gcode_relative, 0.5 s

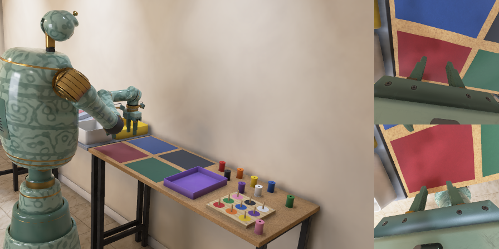R 413 122 97, 21 3 -98, 9 -100 -1, 45. L 542 127 95, 0 -1 -100, 10 -100 1, 46. Base. Camera -526 -1636 754, 61 74 -28, 78 -62 8

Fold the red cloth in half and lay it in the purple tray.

T1 G91 G1 X0.7 Y0.1 Z-6.3
T2 G91 G1 X-0.6 Y0.1 Z-6.9
